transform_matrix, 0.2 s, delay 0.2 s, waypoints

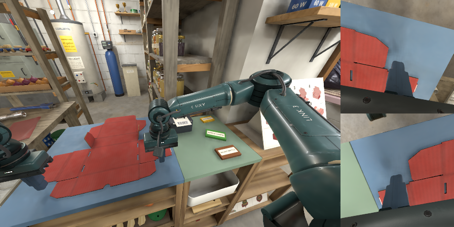R 396 -96 32, 0 1 -100, 10 100 1, 0. L 430 286 31, 0 -1 -100, 9 100 -1, 0. Base. Camera 114 -30 406, 81 -29 -51, -34 -94 0
right matrix: -0.995 0.097 -0.004 0.396 0.097 0.995 0.006 -0.096 0.005 0.005 -1.000 0.032; gripper: 0.000
left matrix: -0.996 0.089 0.004 0.430 0.089 0.996 -0.009 0.286 -0.004 -0.008 -1.000 0.031; gripper: 0.000
base: 0.000 0.000 0.000

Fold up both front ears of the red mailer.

right matrix: -0.995 0.098 -0.003 0.398 0.098 0.995 0.008 -0.077 0.004 0.007 -1.000 0.012
left matrix: -0.996 0.089 0.006 0.430 0.089 0.996 -0.009 0.272 -0.007 -0.009 -1.000 0.010
